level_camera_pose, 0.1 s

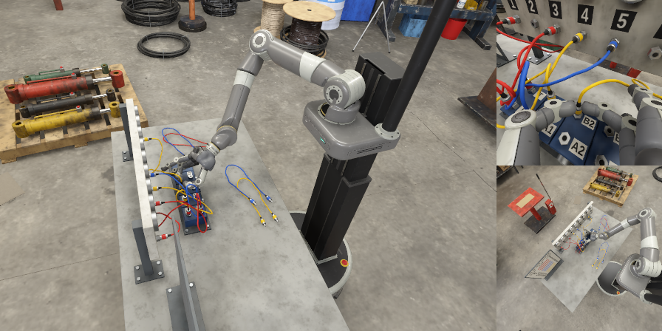R -194 1048 968, -62 50 -60, -70 -1 72, 7, tips 0 -17 159, 30 95 176, 0 14 162, -30 94 176. Base. Camera 1989, 5 69 72, 100 -8 0
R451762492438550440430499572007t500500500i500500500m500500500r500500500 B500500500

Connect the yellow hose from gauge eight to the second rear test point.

R451763492438550440430499572000t500512493i500499500m500481488r500501500
